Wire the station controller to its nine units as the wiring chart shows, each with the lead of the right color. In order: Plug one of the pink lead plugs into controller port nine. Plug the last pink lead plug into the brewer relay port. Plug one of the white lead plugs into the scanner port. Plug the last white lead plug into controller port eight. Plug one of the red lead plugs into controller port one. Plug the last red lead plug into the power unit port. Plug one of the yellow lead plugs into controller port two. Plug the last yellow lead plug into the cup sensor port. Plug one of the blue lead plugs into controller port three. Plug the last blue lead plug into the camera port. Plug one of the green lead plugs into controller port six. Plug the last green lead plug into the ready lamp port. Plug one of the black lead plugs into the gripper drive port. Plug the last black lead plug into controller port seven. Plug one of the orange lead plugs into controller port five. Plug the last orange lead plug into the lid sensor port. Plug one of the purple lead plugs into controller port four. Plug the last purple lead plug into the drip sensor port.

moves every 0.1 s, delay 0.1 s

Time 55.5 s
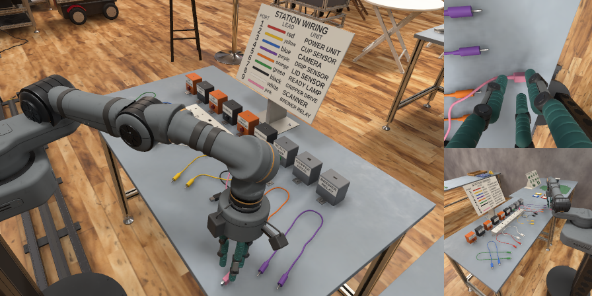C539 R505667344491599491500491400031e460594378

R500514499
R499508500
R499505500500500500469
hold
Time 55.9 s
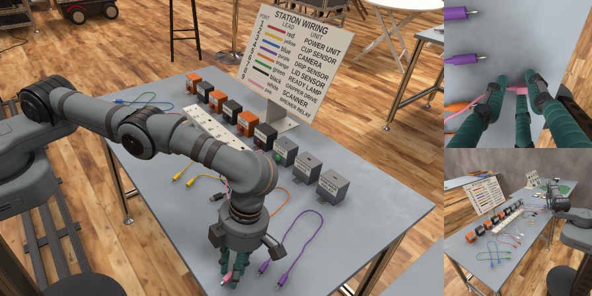C539 R506673344492599491500491400031e460598378

hold
hold
hold
R497503499
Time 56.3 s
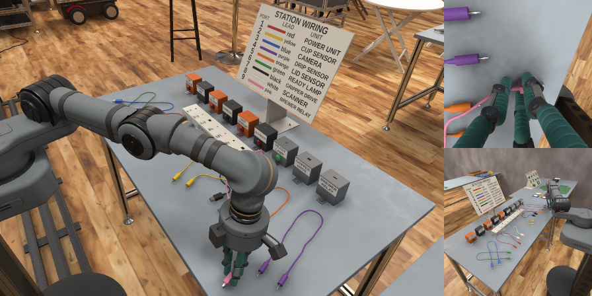C539 R506673344492599492500491400018e460598378

hold
hold
hold
hold
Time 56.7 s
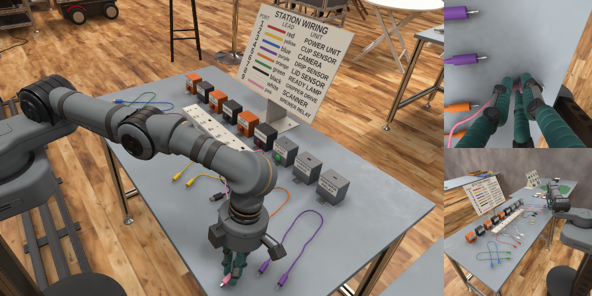C539 R506673344492599491500491400016e460598378

R498491500
R498477500502499500500
R498462504507495497500
R495454507513490494500
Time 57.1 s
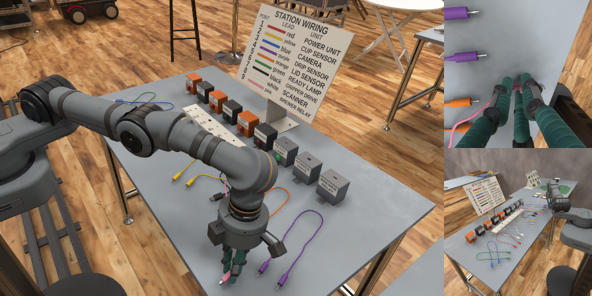C539 R505667344493600493501493400015e458591377

R493455510518487492500
R493462512521485491500
R493466513523484491500
R493467513523484491500e492482471
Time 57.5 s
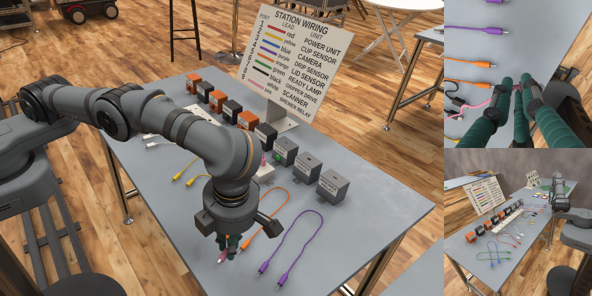C539 R503651348503599514519514403015e453581371

R492467513523483490500e495485469
R492466513523483490500e498485468
R492465512523484491500e501486467
R492466512523484491500
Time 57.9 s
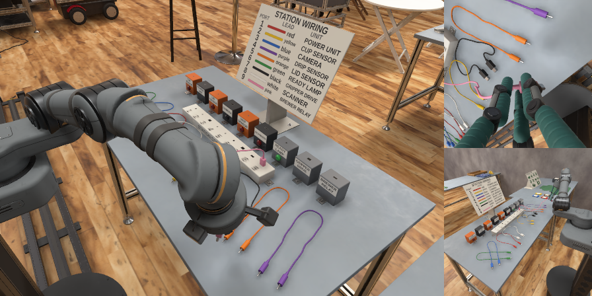C539 R500636353509588546545538419015e450573359

R491467512523484490500
R491466511523484490500
R491466509522484491500
R490466506520485492500e505485467
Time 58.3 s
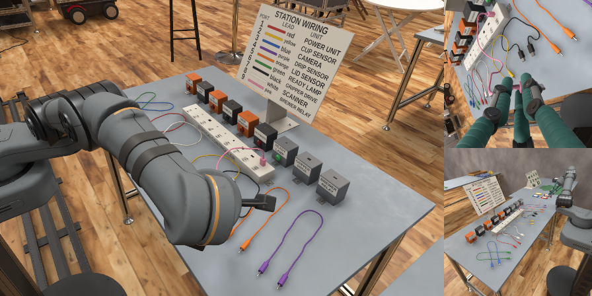C539 R496622359506567574568551448015e451568347

R488468500517488493500e500483467
R486471493513491495500e495486468
R487478489508495497500e493490473
R490486488e492493481
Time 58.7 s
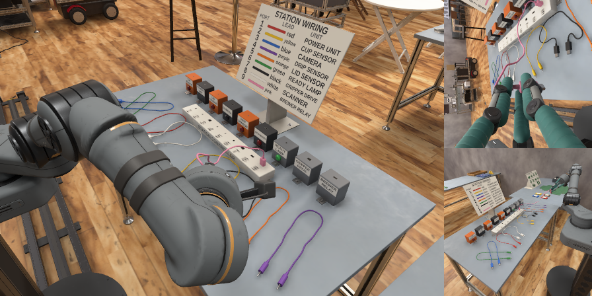C539 R490607358497547588582552475015e450560331

R495494493
R498498498
hold
hold
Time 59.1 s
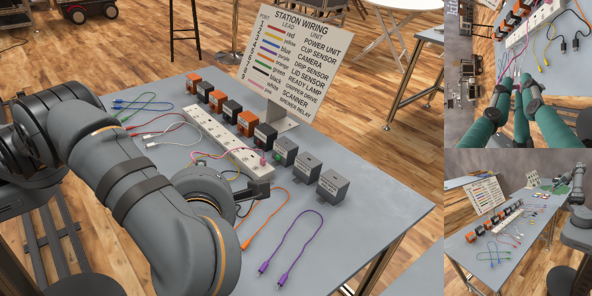C539 R488604356497545589582552477015e448559329

R501510497496501503500
R502521495491502506500e504502504
R504533493486504509500
R505541490482505511500
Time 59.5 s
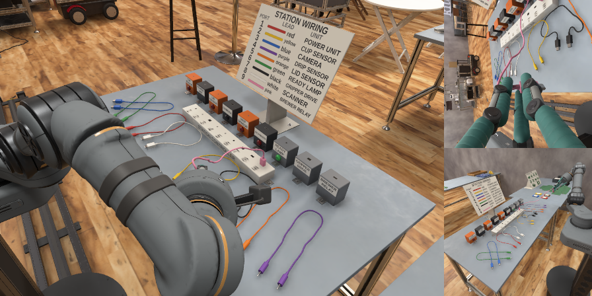C539 R489610355495552585578555471015e450561331

R506547489479506513500
R507549490477507514500
R508549490477507514500
R509549491477506514500
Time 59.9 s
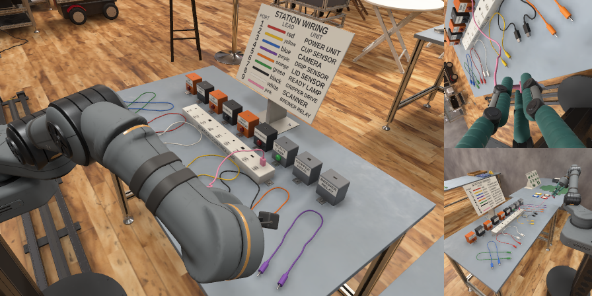C539 R491628351491571570565558450015e455565336

R511549493477506515500
R512548494476507514500
R512547495478506513500
R511546496480505512500
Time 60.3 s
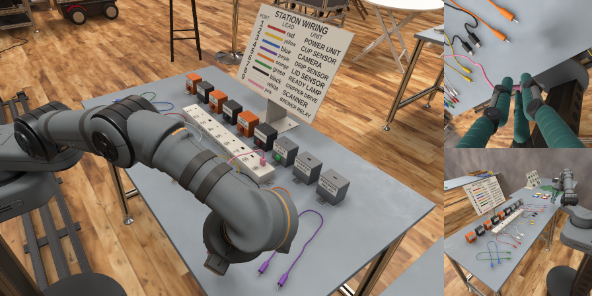C539 R497651347477587542544548424015e466578348

R508543496485504508500
R505537497491503504500
R502527499496501502500
R501519499498500500500
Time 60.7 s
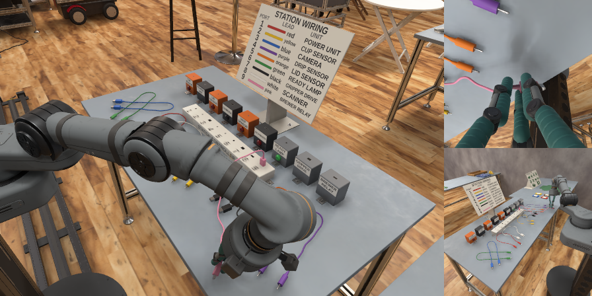C539 R499667346468590528535539415015e471588351

R500511499
hold
hold
R500500500500500500511
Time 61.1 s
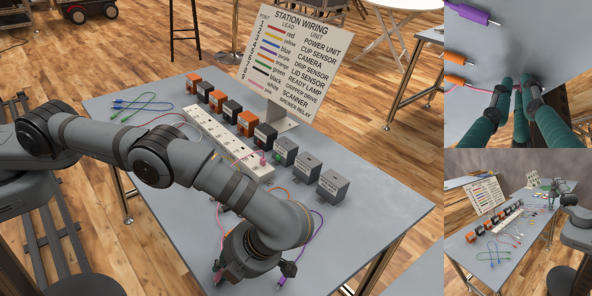C539 R500672346468591527535537414015e472592351

hold
hold
hold
R500501500500500501510
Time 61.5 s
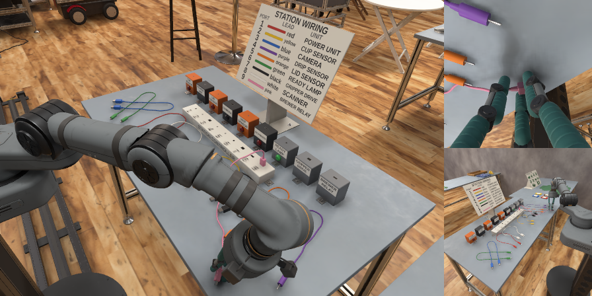C539 R500672346468591527535537414026e472591352

R500500500
R500499500500500500519
R500498499
R500497500
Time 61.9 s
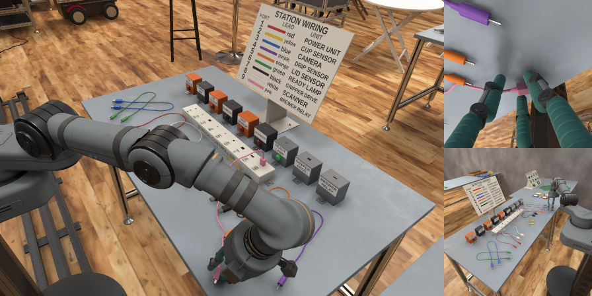C539 R500672346468591527535538414040e472592352

hold
R500499500
hold
hold
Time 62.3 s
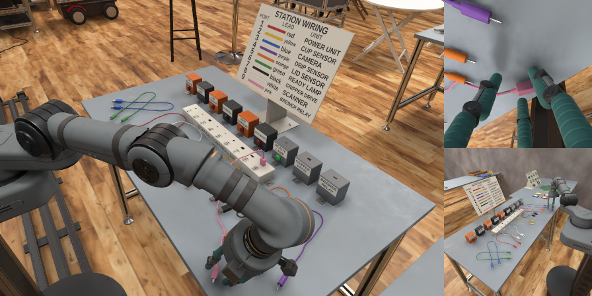C539 R500671346468591527535537414048e472591352

hold
R502492498
R505483497499501499500
R507474497495502497500
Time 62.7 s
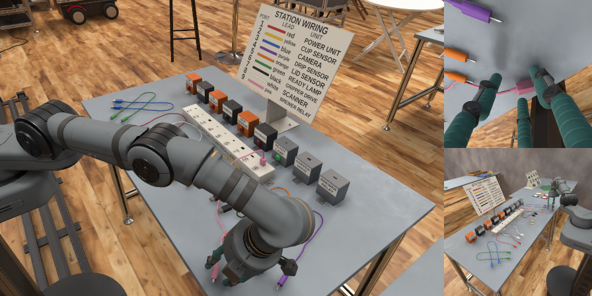C539 R500669346468591527535538414049e472590351

R508467499490504494500
R511460504486506492500e486464536
R512457506484507491500e483465541
R512466506488505493500
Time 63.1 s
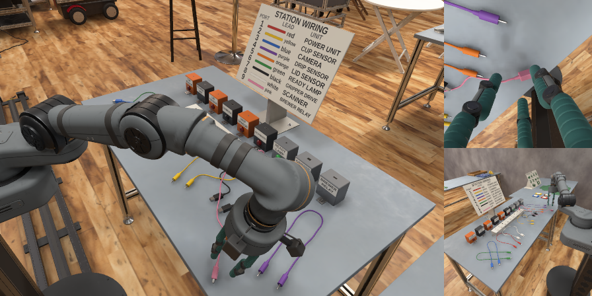C539 R504653346479597514531520407049e467574364

R512477506494502497500
R508490503
R503498501
hold
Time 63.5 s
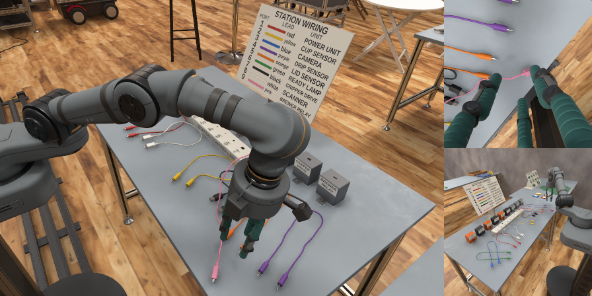C539 R508645347484599506528510405049e467571367

hold
hold
R502499505503502497485
R504498510507503494500
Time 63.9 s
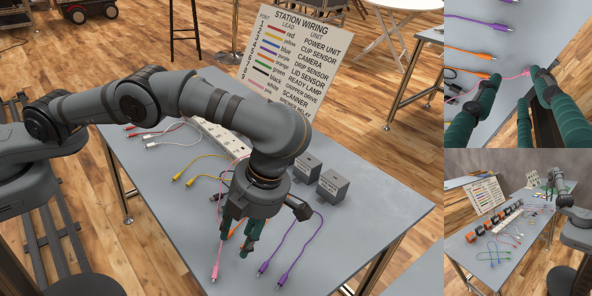C539 R508645348484599506529510405049e467571367

R505496516512504490500
R506495521515506487500
R507495524517507485500
R508494526518507484500
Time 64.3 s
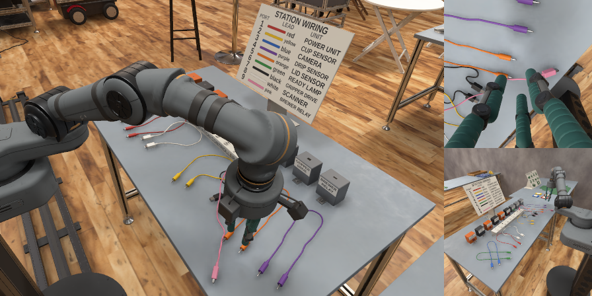C539 R510643354498598522525522406034e461569367

R509493526518507483500
R509493526518508483500
R509494527518508483500
R509495528518508483500
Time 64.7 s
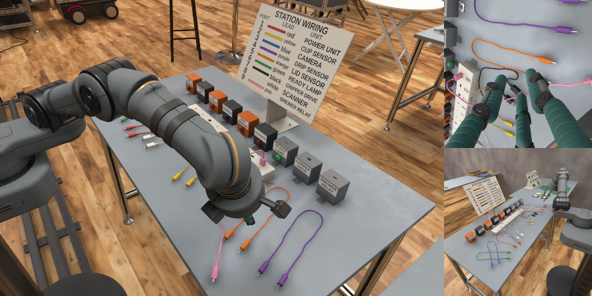C539 R514640365525586545523540411034e450568368

R510495529517508483500
R510495531517509483500
R510496533517509483500e478517512
R511496534516510483500
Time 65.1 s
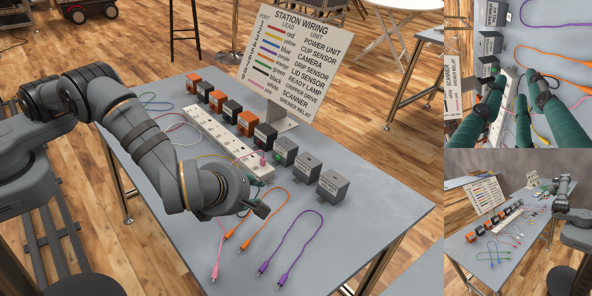C539 R519638378551562560525556421034e441571371

R512498537515510483500
R513500540515511483500
R514502543514512482500
R513506541512512484500
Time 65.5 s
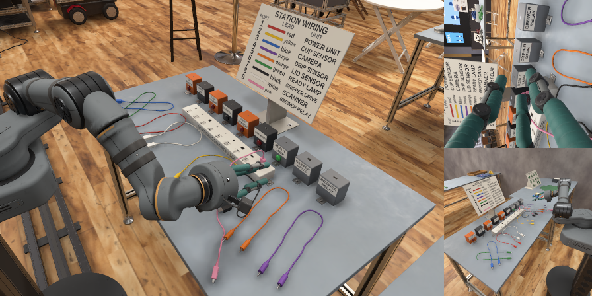C539 R525637396575527561530567432034e433582381

R509520527508508490500
R506535513
R502539511
R496534519
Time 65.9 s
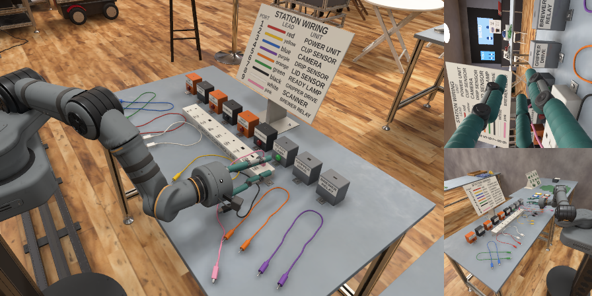C539 R528648406583512555533569435034e435595385

R488521531e494512517
R483509537e488500523
R482502534
R486500528
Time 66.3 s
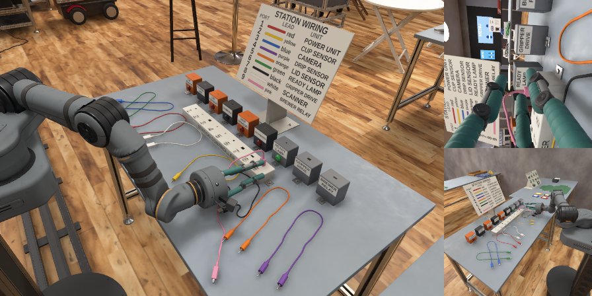C539 R523656419583512555533569435034e432598393

R490500521
R493500516500500500500
R496500508
hold
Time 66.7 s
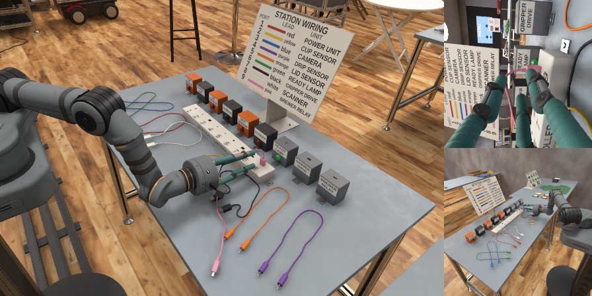C539 R519656427583512555532569435034e431596397

R500500500
hold
hold
hold
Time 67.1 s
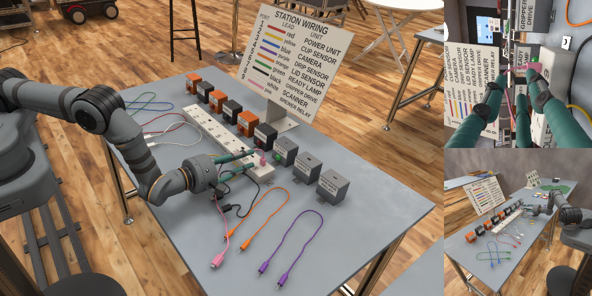C539 R519656428583512555532569435033e431596397

R504500492
R508500482
R513499472
R515494464e504503480
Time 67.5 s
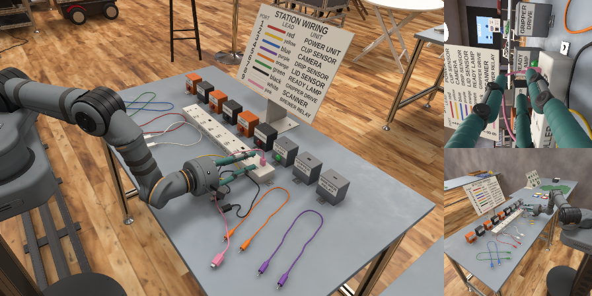C539 R521656423583512555533569435034e432597393

R514482458
R509469456499500501500
R499463460495498505500
R489464466491495510500
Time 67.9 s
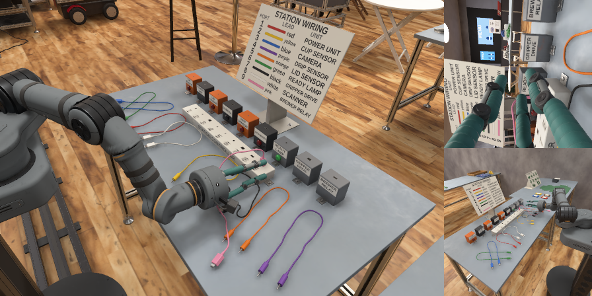C539 R526648407583513555532569435034e433593386

R484474472488493514500
R484486475486492516512
R484495478485492517500e500471496
R484499479485492518500
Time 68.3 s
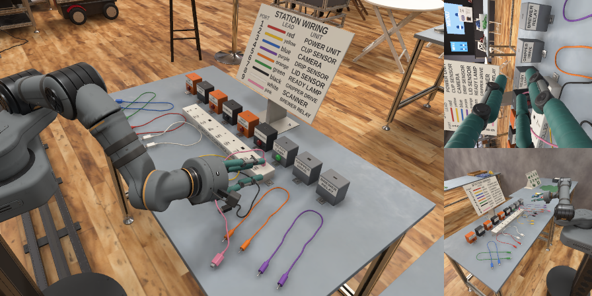C539 R520637394573537557526563427034e430573380

R484501480484492517500
R484504479483492517500
R484507479483493517500
R484508478483494517500
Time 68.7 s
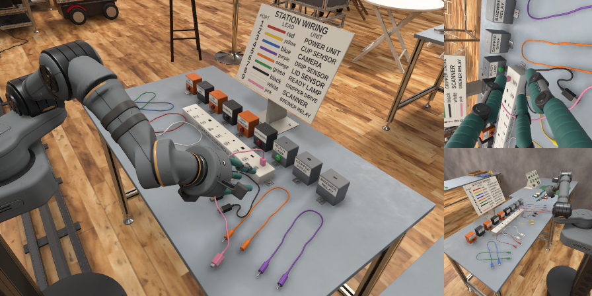C539 R512637383551570550519548414039e433562380

R483510479482494516500
R483511479481494516500
R484513479481495516500
R485513479481495516500
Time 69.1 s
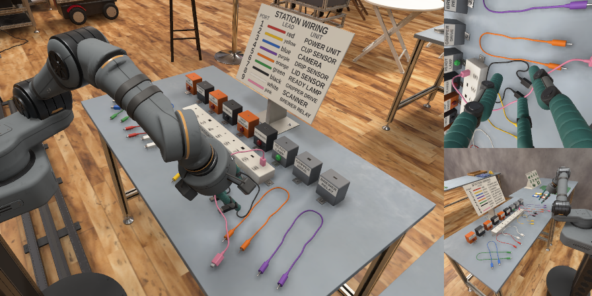C539 R505641375531588535517531406046e437559382

R484515479481495515500
R484516479481496515500
R485515480482496514500
R487513483484496512500
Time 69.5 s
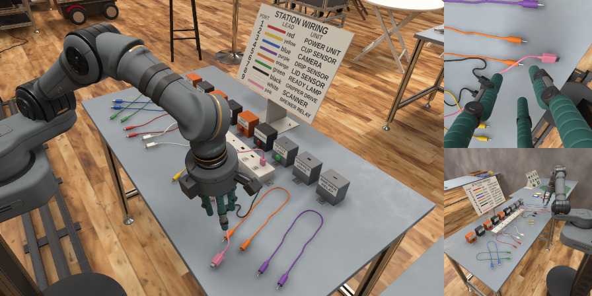C539 R498647365509599510518509402046e443559386

R490510488487497509500
R493508492490498507500
R496504496
R499502499
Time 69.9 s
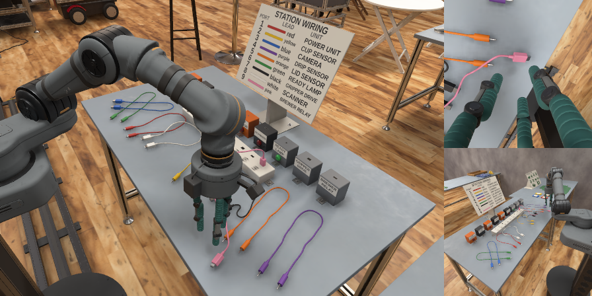C539 R494651359494599490522492403046e447561390

hold
hold
hold
hold
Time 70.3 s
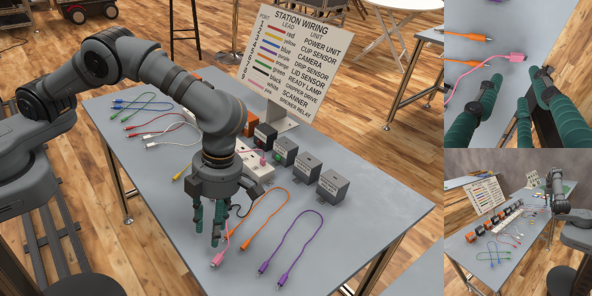C539 R494652358494599490522491403046e447562390

hold
R499501501
hold
R500500501
hold
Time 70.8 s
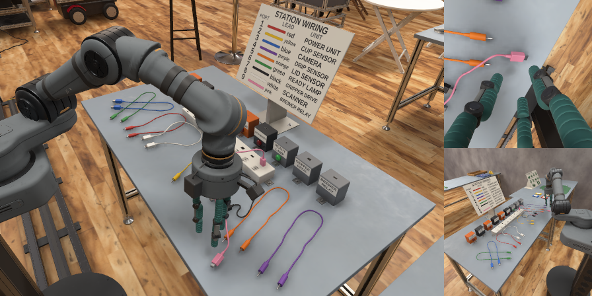C539 R493652359494599490522491403046e447562390

hold
R501506500498502493492e486503507
R501511500496505485500
R500514501494506480500
R501515500494507479500
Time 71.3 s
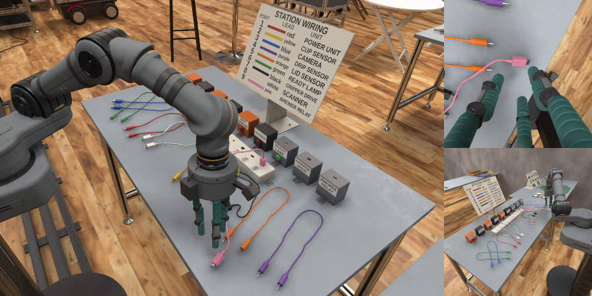C539 R494654359503599487517487402039e441562392

R503517499494507478500
R504518498494507478500
R505520497495506482500
R508522496496504488500
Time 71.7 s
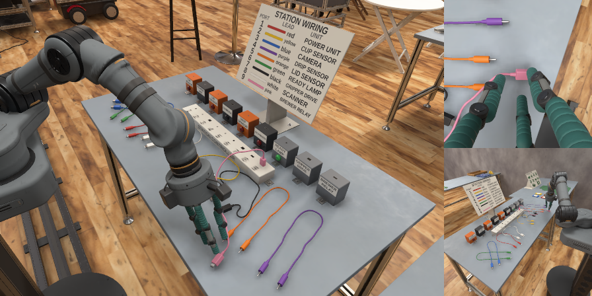C539 R495663358535591476499474403038e424565397

R509520496498502494500
R508515496
R504509497500500499500
R501505499500500499462
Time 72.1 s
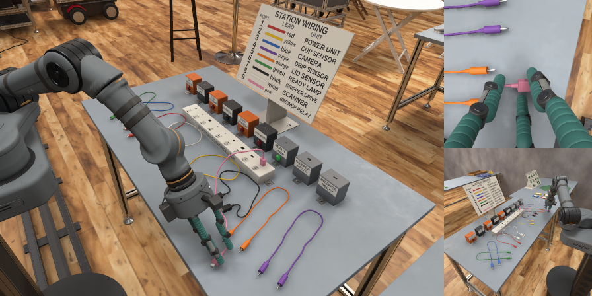C539 R498670357541587472494472404038e426570396

hold
hold
hold
R501501499
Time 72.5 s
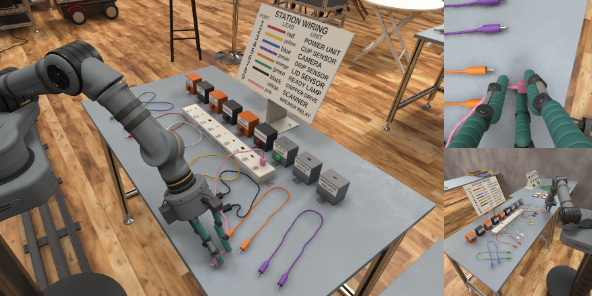C539 R499671357541587472494472404025e426571396

hold
hold
hold
hold
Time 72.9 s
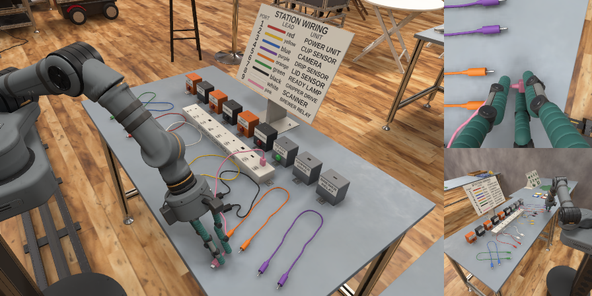C539 R499671356542587472494472404023e425571396

hold
hold
R500489501
R501476503501499500500
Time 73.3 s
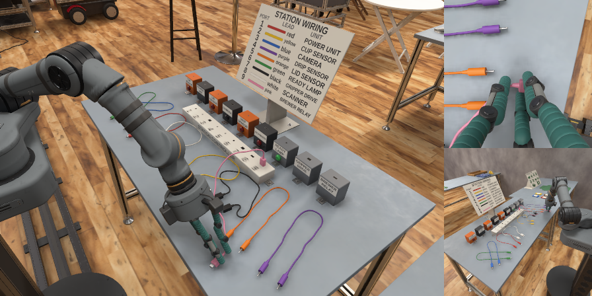C539 R499671356542587472494472404022e425571396

R509463510505498499500
R519457518510496498500
R532458527516494496500e502490498
R541463534520493493500e510503493
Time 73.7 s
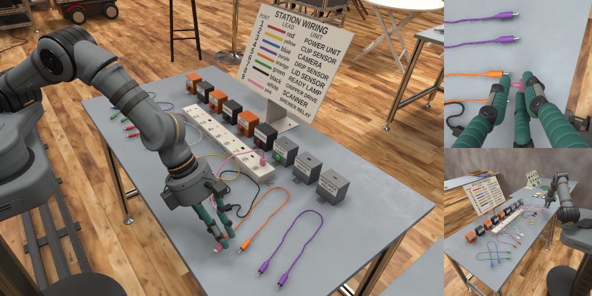C539 R504654362544588482497481402022e425562397

R547467538522492491500e517510490
R549471539523492490500e521516488
R548478538524493488500e522520486
R546482537524494485500e519524486
